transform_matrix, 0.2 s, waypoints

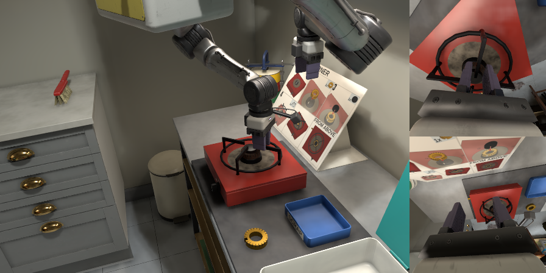R 490 30 1067, 0 0 -100, -31 -95 0, 57. L 271 0 906, 0 0 -100, -90 -44 0, 24. Base. Camera -327 -699 1460, 43 76 -49, 83 -54 -10
right matrix: 0.950 -0.313 0.000 0.490 -0.313 -0.950 0.002 0.030 0.000 -0.002 -1.000 1.067; gripper: 0.057
left matrix: 0.437 -0.899 -0.001 0.271 -0.899 -0.437 0.002 0.000 -0.002 0.000 -1.000 0.906; gripper: 0.024
base: 0.000 0.000 0.000

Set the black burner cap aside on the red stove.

right matrix: 0.950 -0.313 0.000 0.490 -0.313 -0.950 0.002 0.031 -0.001 -0.002 -1.000 1.067
left matrix: 0.438 -0.899 0.000 0.271 -0.899 -0.438 0.002 0.000 -0.002 -0.001 -1.000 0.898
